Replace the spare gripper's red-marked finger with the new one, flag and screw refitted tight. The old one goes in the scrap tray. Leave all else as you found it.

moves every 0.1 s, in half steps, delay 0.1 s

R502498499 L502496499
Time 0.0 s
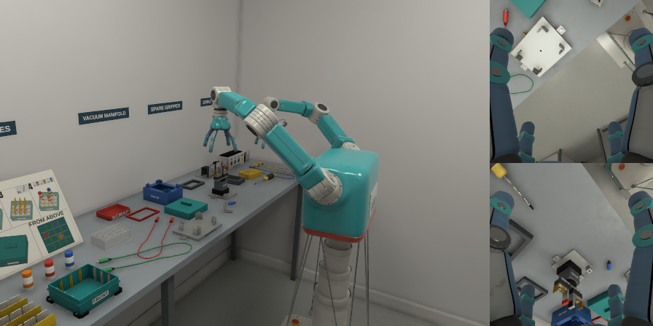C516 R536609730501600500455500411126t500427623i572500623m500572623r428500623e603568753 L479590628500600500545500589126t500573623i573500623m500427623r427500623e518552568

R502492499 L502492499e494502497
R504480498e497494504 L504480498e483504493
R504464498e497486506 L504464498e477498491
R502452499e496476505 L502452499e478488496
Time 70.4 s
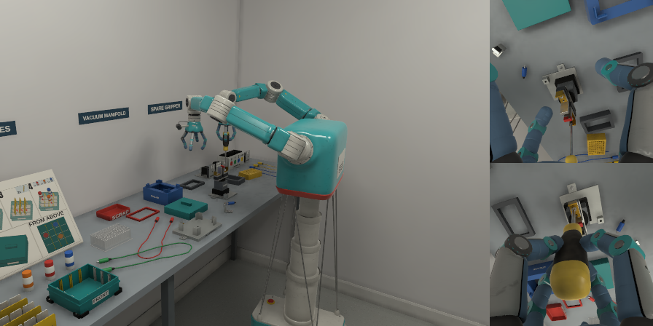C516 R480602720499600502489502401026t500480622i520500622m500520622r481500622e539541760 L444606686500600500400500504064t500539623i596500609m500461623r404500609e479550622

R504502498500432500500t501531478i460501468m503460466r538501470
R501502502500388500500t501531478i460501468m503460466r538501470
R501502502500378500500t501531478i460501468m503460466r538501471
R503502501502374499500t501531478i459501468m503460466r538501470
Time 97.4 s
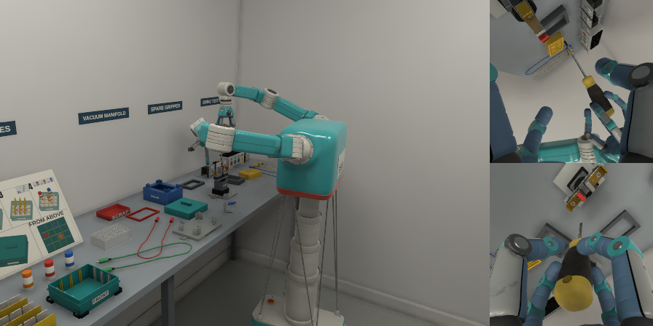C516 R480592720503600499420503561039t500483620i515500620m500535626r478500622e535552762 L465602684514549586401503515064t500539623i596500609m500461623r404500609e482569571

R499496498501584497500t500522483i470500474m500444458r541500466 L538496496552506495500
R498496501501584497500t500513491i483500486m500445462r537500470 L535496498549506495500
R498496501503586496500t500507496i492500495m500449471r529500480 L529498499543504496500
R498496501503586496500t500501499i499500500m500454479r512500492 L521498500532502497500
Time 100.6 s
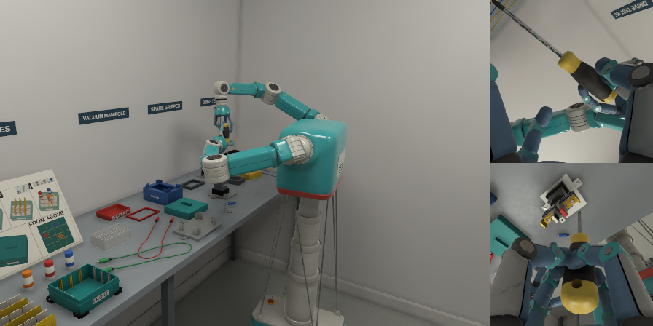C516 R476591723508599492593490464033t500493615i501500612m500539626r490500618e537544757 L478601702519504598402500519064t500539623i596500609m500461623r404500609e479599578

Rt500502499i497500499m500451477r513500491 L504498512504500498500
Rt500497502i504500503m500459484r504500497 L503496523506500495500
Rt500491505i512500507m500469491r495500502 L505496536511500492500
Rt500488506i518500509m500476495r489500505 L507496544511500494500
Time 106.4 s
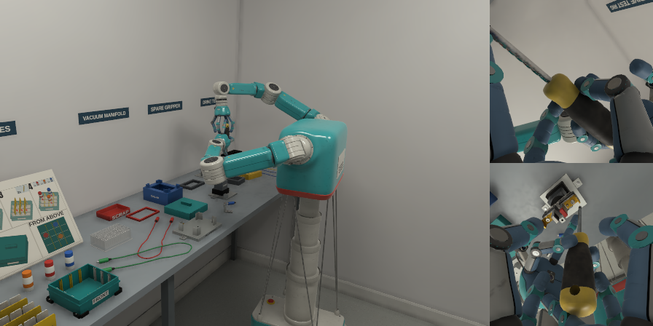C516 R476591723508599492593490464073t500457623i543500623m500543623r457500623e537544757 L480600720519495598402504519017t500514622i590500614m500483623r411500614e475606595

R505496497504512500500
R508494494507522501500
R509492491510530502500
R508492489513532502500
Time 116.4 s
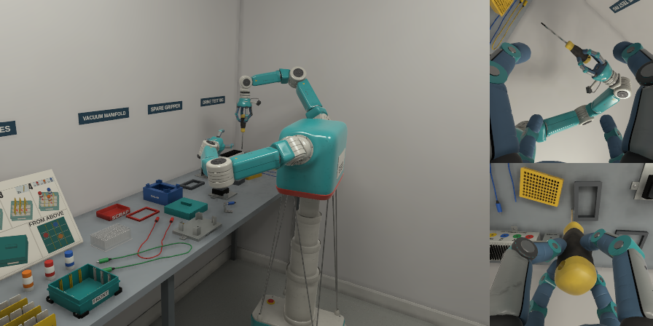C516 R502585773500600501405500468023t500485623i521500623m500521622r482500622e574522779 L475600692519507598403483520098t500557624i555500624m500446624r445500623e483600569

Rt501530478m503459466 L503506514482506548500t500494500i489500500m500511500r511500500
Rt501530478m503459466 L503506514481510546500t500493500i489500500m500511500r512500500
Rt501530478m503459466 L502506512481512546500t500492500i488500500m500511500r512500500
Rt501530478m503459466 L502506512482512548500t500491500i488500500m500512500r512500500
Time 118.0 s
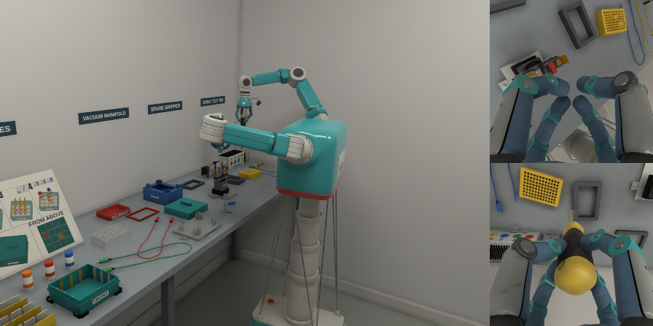C516 R502585773500600501405500468023t500485623i521500623m500521622r482500622e574522779 L477610704512577563509436576017t500518621i513500619m500488620r487500619e474566596

Rt501530479m504459466 L504506516479536529500t500504502
Rt501530478m504459465 L503506514478538527500
Rt501530478m504459465 L505508513477538525500
Rt501530478m504459465r537500469 L506508515477540525500
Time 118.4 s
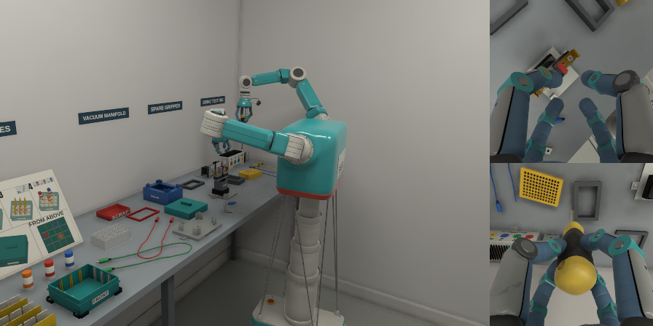C516 R502585773500600501405500468023t500485623i521500623m500521622r482500622e574522779 L477613707510588547543454578030t500522623i521500623m500479623r479500623e474563608

Rt501530478m504459466 L504506516478540523500
Rt501530478m504459466 L504506516477542521500
Rt501530478i457500460m504459466 L505508513475542517500
Rt501530478m504459466 L505508513476542515500
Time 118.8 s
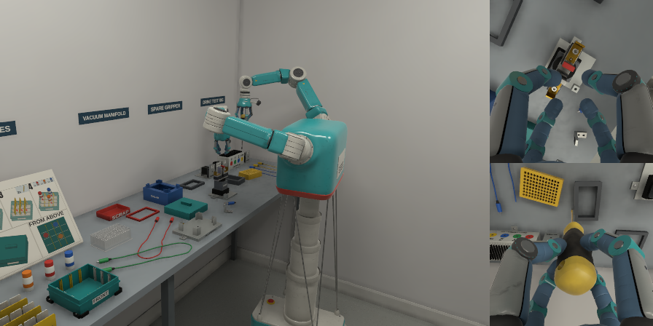C516 R502585773500600501405500468023t500485623i521500623m500521622r482500622e574522779 L477615710506596528572476565032t500523623i522500623m500478623r478500623e475561620

Rt501530479i457500461m504459466 L504508516476542515500
Rt501530478m504459465 L504508516475544513500
Rt501530478m504459466 L505512513475544509500
Rt501530478m504459466 L504518512477540508500
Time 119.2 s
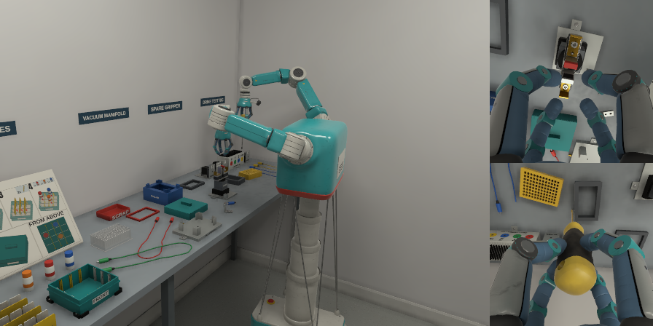C516 R502585773500600501405500468023t500485623i521500623m500521622r482500622e574522779 L478618713502600509591494541032t500523623i522500623m500478623r478500623e479561634

Rt501530479m504459466 L502530508487526505500
Rt501530479m504459466 L502538504495510503500e504514516
Rt501530479m504459466r537500470 L502534499
Rt501530479m504459466 L502522499
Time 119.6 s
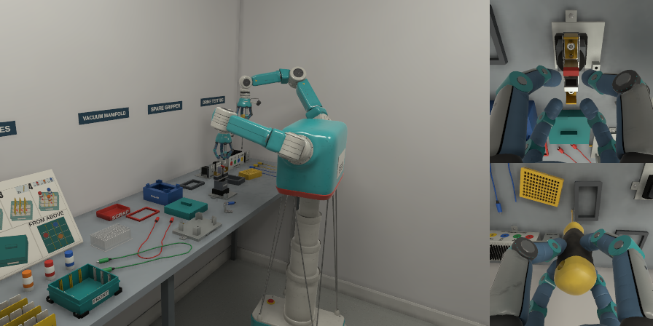C516 R502585773500600501405500468023t500485623i521500623m500521622r482500622e574522779 L478625714500600499596500526032t500523623i522500623m500478623r478500623e481564642

Rt501530479m504459466 L503510501
Rt501530479m504459466
Rt501530479m504459466
Rt501530479m504459466
Rt501530479m504459466 L501498497
Rt501530478m504459466 L501506497
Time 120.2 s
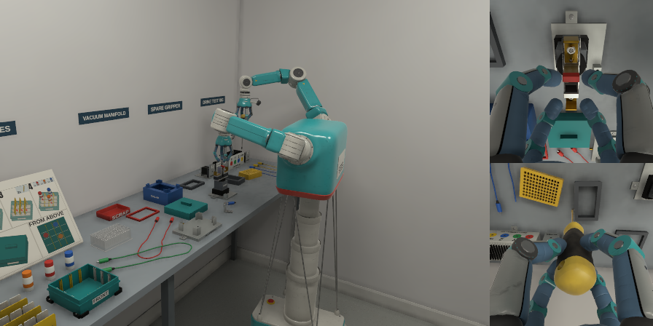C516 R502585773500600501405500468023t500485623i521500623m500521622r482500622e574522779 L478628714500600500596500527032t500523623i522500623m500478623r478500623e481565642

Rt501530478m504459466 L501514497
Rt502530478m504459466 L502526499
Rt502530478i457500460m504459466 L501536497
Rt502530478m504459466 L501536497
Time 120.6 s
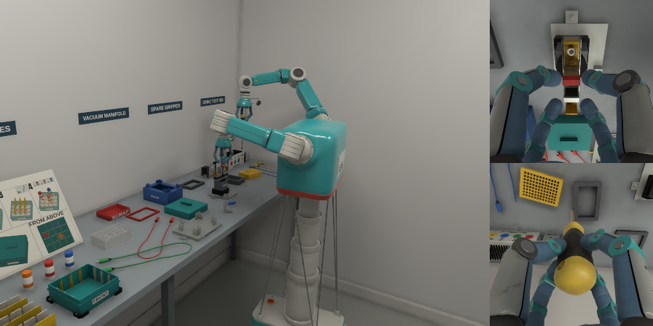C516 R502585773500600501405500468023t500485623i521500623m500521622r482500622e574522779 L478631714500600500596500527032t500523623i522500623m500478623r478500623e481567642

Rt502530479m504459466 L502528499
Rt502530479i457500461m504459466 L502516499
Rt502530479m504459466 L502508499
Rt502530478m505459465
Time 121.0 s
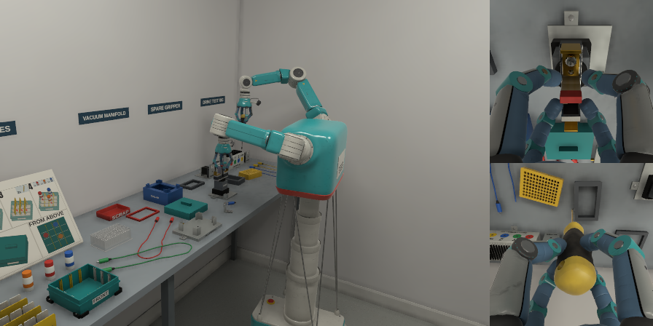C516 R502585773500600500405500468023t500485623i521500622m500521622r482500622e574522779 L478638714500600500596500527032t500523623i522500623m500478623r478500623e480571642

Rt502530478i457500460m505459465
Rt502530479m505459466
Rt502530479m505459466
Rt502530479i457500461m505459466 Lt500496500i496500500m500504500r504500500
Rt502530479m505459466 Lt500495500i495500500m500505500
Rt502530479m505459466 Lt500495500m500505500r505500500
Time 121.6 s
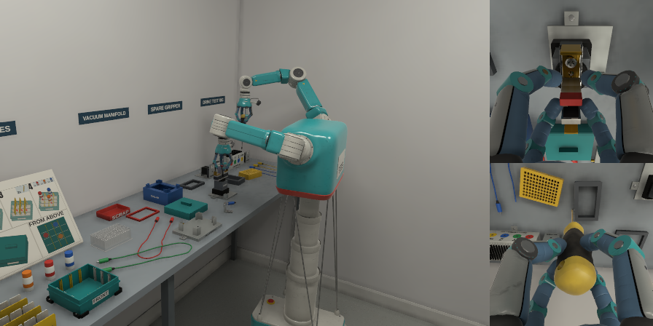C516 R502585773500600501405500468023t500485623i521500622m500521622r482500622e574522779 L478639714500600500596500527028t500521623i521500623m500479623r479500623e480571642

Rt502530479m505459466 Lt500495500i495500500m500505500r505500500
Rt502530479m505459466 Lt500495500i495500500m500505500r505500500
Rt502530479i457500460m505459466 Lt500495500i495500500m500505500r505500500
Rt502530479m505459466r536500471 Lt500495500i495500500m500506500r505500500
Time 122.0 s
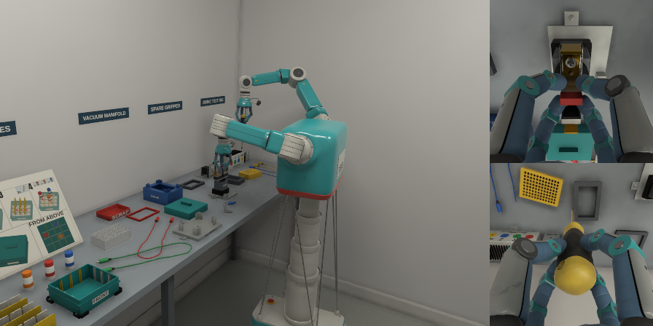C516 R502585773500600501405500468023t500485623i521500622m500521622r482500622e574522779 L478639714500600500596500527017t500515623i515500623m500484624r484500623e480571642

Rt502530479m505459466 Lt500499500i495500500m500501500r500500499
Rt502530479m505459466 Lt500497498i496500498m500506497r505500498
Rt502530479m505459466 Lt500493496i490500494m500512493r511500494
Rt502530479m505459466 Lt500489494i486500491m500517490r517500491
Rt502530479m505459466 Lt500492496i490500494m500513493r513500494
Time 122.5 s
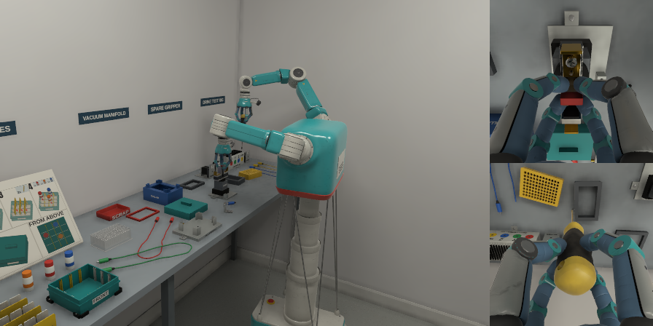C516 R502585773500600501405500468023t500485623i520500622m500521622r482500622e574522779 L478639714500600500596500527013t500512623i512500623m500486623r486500623e480571642

Rt502530479m505459466
Rt502530479m505459466 L502494499
Rt502530479m505459466 L502492499
Rt502530479m505459466 L502488499
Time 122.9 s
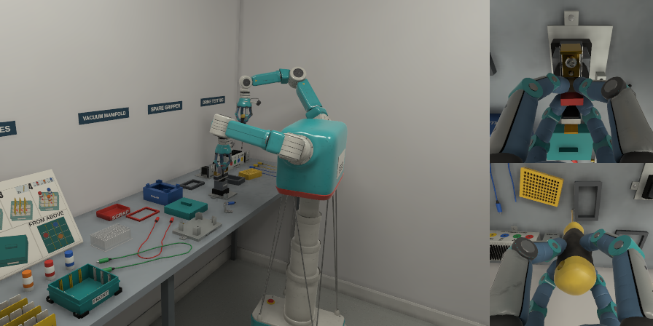C516 R502585773500600501405500468023t500485623i520500622m500521622r482500622e574522779 L478638714500600500596500527012t500512623i512500622m500486623r486500623e480571642

Rt502530479m505459466 L502486499
Rt502530479m505459466 L502482499
Rt502530479m505459466 L502480499
Rt502530479m505459466 L501474497t500491495i488500494m499514493r513500493
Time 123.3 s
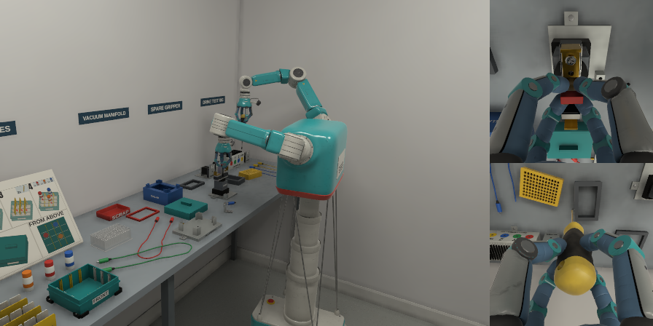C516 R502585773500600500405500468023t500485623i520500622m500521622r482500622e574522779 L478637714500600500596500526013t500513623i512500623m500486623r486500623e480570642

Rt502530479m505459466 L501470497t500489494i486500493m499515492r515500492
Rt502530479m505459466 L501472497t500489494i485500492m499517491r517500491
Rt502530479m505459466 L502486499t500492496i491500495m499512494r512500494
Rt502530479m505459466 L500490500i491500495m499513493r513500493
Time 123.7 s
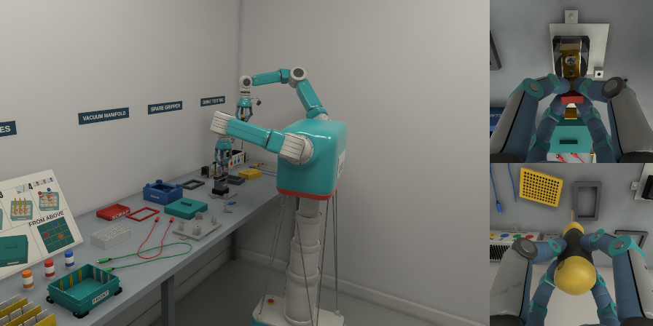C516 R502585773500600501405500468023t500485623i520500622m500521622r482500622e574522779 L478632714500600500596500527012t500512623i511500622m500487623r487500623e480568642

Rt502530479m505459466 L502494499t500490495i490500494m499515492r514500492
Rt502530479m505459466 Lt500489494i488500493m499516491r516500491
Rt502530479m505459466 Li487500493m499517491r517500491
Rt502530479m505459466 Lm499517491
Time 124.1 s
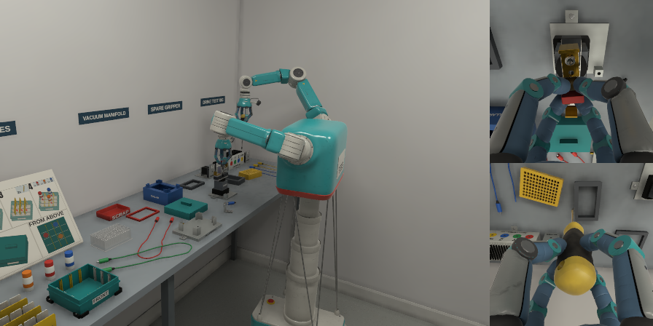C516 R502585773500600501405500468023t500485623i520500622m500521622r482500622e574522779 L478632714500600500596500527012t500512623i511500622m500487623r487500623e480567642

Rt502530479m505459466 Lm499517491
Rt502530479m505459466 L502492499i488500494m499517491
Rt502530479m505459466r536500472 L504484498m499517491
Rt502530479m505459466 L505474497m498517491r517500490
Rt502530479m505459466 L508468494i488500493m498517491
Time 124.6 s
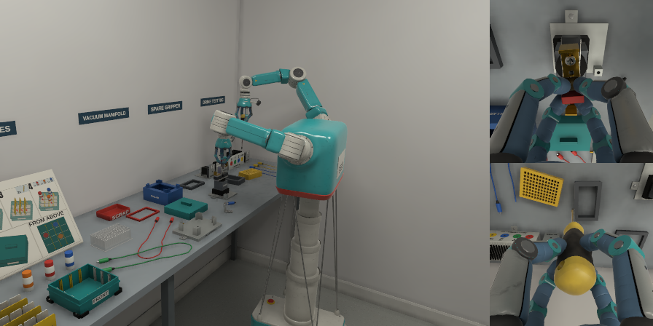C516 R502585773500600500405500468023t500485623i520500622m500521622r482500622e574522779 L478630714500600500596500527012t500512623i511500622m500487623r487500623e480567642

Rt502530479m505459466 L517468484m498517491
Rt502530479m505459466 L527470474t500488494m498517491
Rt502530479m505459466 L541476463m498517491
Rt502530479m505459466 L554486452m498517491
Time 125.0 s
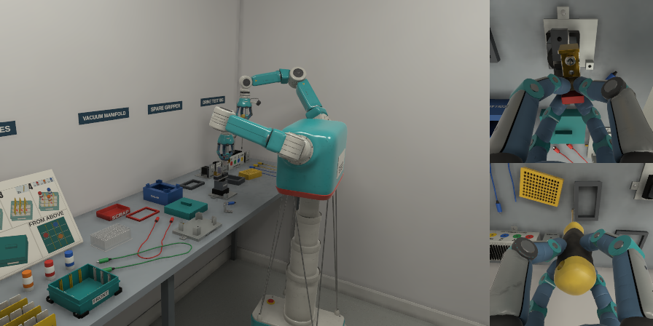C516 R502585773500600500405500468023t500485623i520500622m500521622r482500622e574522779 L482624710500600500596500527012t500512623i511500622m500487623r487500623e480563638

Rt502530479m506459466 L560500446m498517491
Rt502530479m506459466 L560510446m498517491e493484461
Rt502530479m506459466 L555526451501502497500m498517491
Rt502530479m506459466 L550540458501504497500m498517491
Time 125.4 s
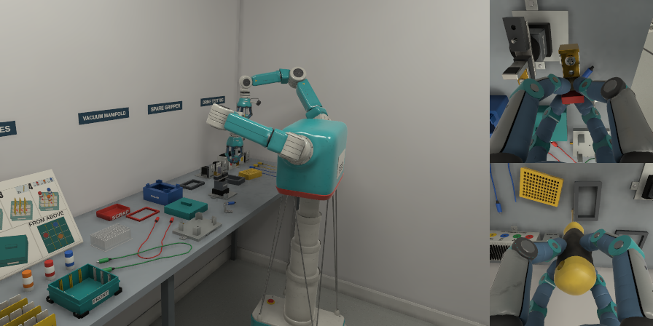C516 R502585773500600500405500468023t500485623i520500622m500521622r482500622e574522779 L494626698500600500596500526012t500512623i511500622m500487623r487500623e478559629

Rt502530479m506459466 L545558465500506496500m497517491
Rt502530479m506459466 L539570471502506495500m497517491
Rt502530479m506459466 L533576476502506495500m497517491
Rt502530479m506459466 L526574482501506497500i489500494m497517491
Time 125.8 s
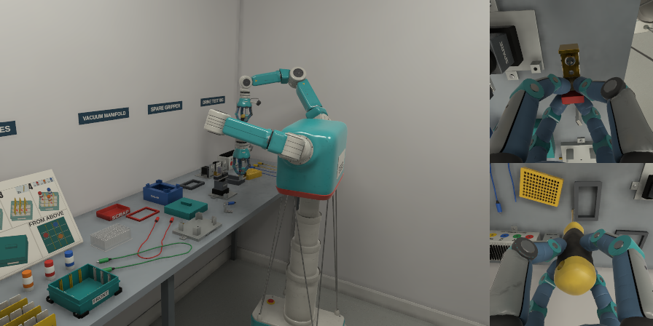C516 R502585773500600500405500468023t500485623i520500622m500521622r482500622e574522779 L503639691503600501597497522012t500512623i511500622m500487623r487500623e476564626

Rt502530479m506459466 L519562488502504499500t499489493m497517491
Rt502530479m506459466 L510550493t499488493m497517491
Rt502530479m506459466 L505534497t499488493m497517491
Rt502530479m506459466 L504520498t499489494m497517491
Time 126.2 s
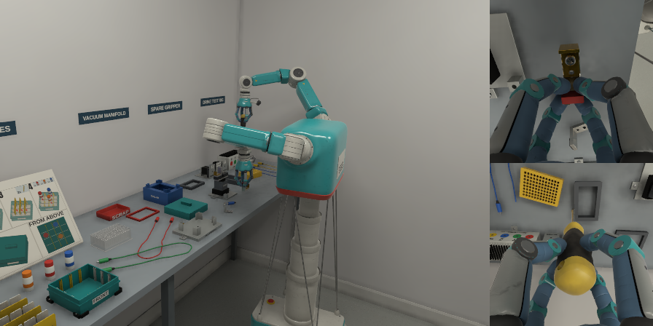C516 R502585773500600501405500468023t500485623i520500622m500521622r482500622e574522779 L506653689504600502598496520012t500512623i511500622m500487623r487500623e474573626

Rt502530479m506459466 L502506499t499489494m497517491
Rt502530479m506459466 Lt499489494m497517491
Rt502530479m506459466 Lt499488493m497517490
Rt502530479m506459466 Lt499488493m497517490
Rt502530479m506459466 L502498499t499488493m497517490
Rt502530479m506459466 L500504500t499489493i490500494m497516491e502498504
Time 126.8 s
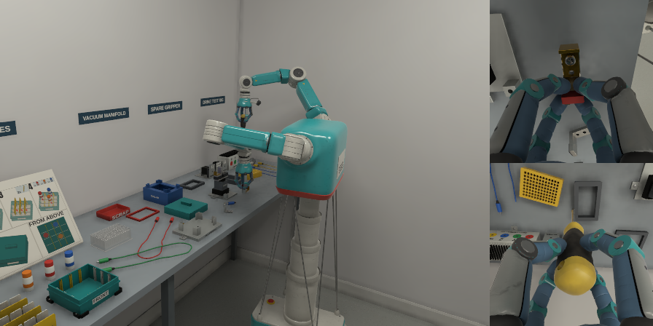C516 R502585773500600501405500468023t500485623i520500622m500521622r482500622e574522779 L507655689504600502598496520012t500512623i511500622m500487623r487500623e474575627

Rt502530479m506459466r535500472e499498498 L502512499501500502500t499488493m497516491
Rt502530479m506459466 L503520501502502504500t499488493m497516491
Rt502530479i457500459m506459466 L503528501t499488494m497516491
Rt502530479m506459466 L502534499t499488494i490500495m497516491
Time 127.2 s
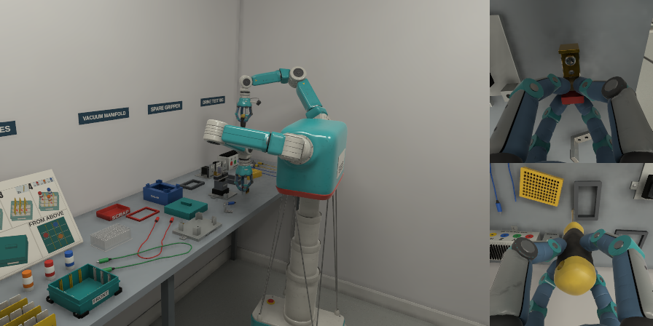C516 R502585773500600500405500468023t500485623i520500622m500521622r482500622e574522779 L507659689503600502598497519012t500512623i511500622m500487623r487500623e474575628

Rt502530479i457500460m506459466 L500528500t499488494m496516491
Rt502530479m506459466 L500520500t499488493m496516491
Rt502530479m506459466 L502512499t499488493m496516491r518500490
Rt502530479m506459466 L502506499t499488493m496516491
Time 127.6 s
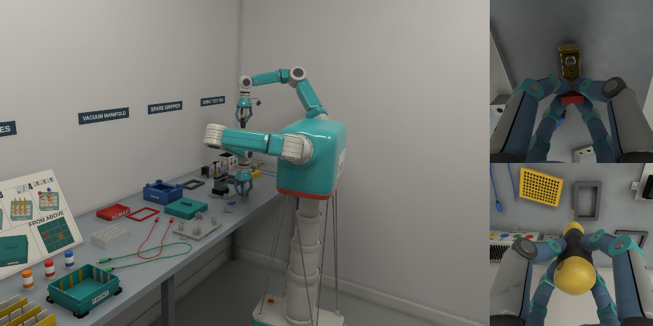C516 R502585773500600501405500468023t500485623i520500622m500521622r482500622e574522779 L506665689503600502598497519012t500512623i511500622m500487623r487500623e474580629

Rt502530479m506459466 Lt499488493m496516491r517500490
Rt502530479m506459466 L502498499t499488493m496516491
Rt502530479m506459466 Lt499488493m496516491
Rt502530479m506459466 Lt499488493m496516491
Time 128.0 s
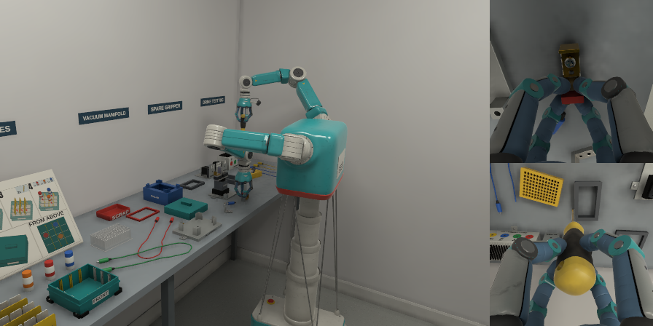C516 R502585773500600501405500468023t500485623i520500622m500521622r482500622e574522779 L506666689503600502598497519012t500512623i511500622m500487623r487500623e474581630

Rt502530479m506459466r535500473 Lt499488493m496516491
Rt502530479m506459466 L500498500t499491495i493500496m497513494r513500493
Rt502530479m506459466 Lt500497499i497500499m499504498r505500498
Rt502530479m506459466 Lt500501500i501500500m500499500r499500500
Rt502530479m506459466 Lt500502500i502500500m500498500r498500500
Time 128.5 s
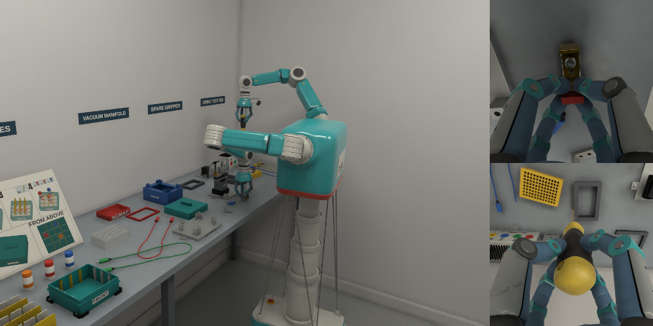C516 R502585773500600501405500468023t500485623i520500622m500521622r482500622e574522779 L506666689503600502598497519013t500512623i511500622m500486623r486500623e474581630

Rt502530479m506459466 Lt500503500i503500500m500497500r497500500
Rt502530479m506459466 Lt500504500i504500500m500496500r497500500
Rt502530479m506459466 Lt500509500i509500501m500493500r492500500
Rt502530479m506459466 Lr494500500
Rt502530479m506459466 Lt500504500r496500500
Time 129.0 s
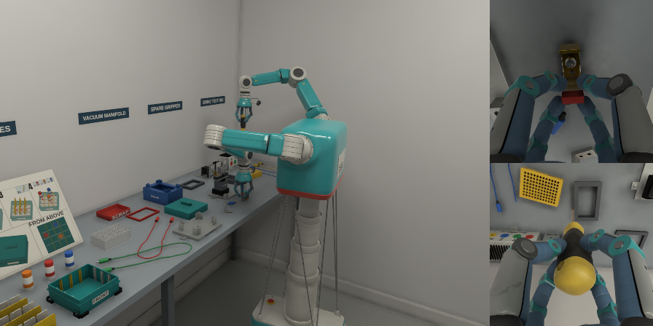C516 R502585773500600501405500468023t500485623i520500622m500521622r482500622e574522779 L506666689503600502598497519024t500518623i516500623m500481623r481500623e474581630

Rt502530479m506459466 Lt500501500i503500500
Rt502530479m506459466 L502496499
Rt502530479m506459466 L502492499
Rt502530479m506459466 L502484499
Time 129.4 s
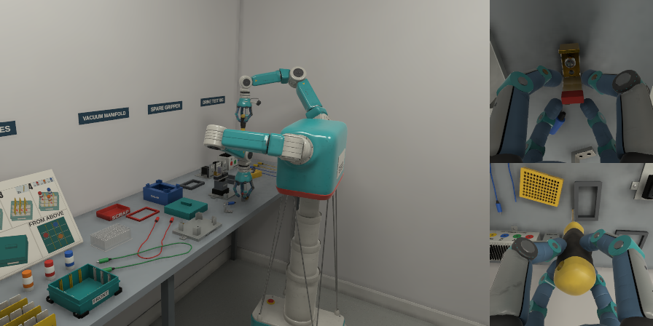C516 R502585773500600501405500468023t500485623i520500622m500521622r482500622e574522779 L506666689503600502598497519032t500523623i522500623m500477623r477500623e474581630

Rt502530479m506459466 L502472499
Rt502530479m506459466 L502460499
Rt502530479m506459466 L500446496
Rt502530479m506459466 L496438488498504501500
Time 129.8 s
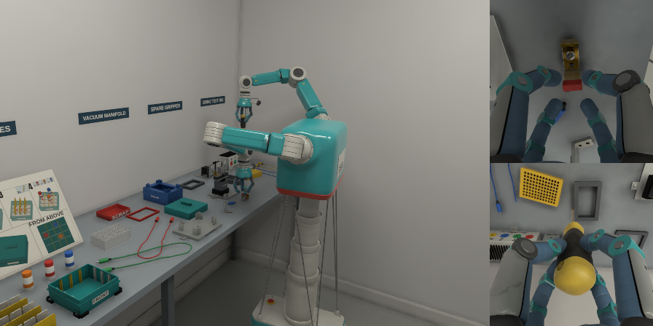C516 R502585773500600501405500468023t500485623i520500622m500521622r482500622e574522779 L506659689503600503598497519032t500523623i522500623m500477623r477500623e474577629

Rt502530479m506459466 L486444473499522503500
Rt502530479m506459466 L476456454499544503500
Rt502530479m506459466 L463474434499562503500
Rt502530479m506459466 L455488419499572503500
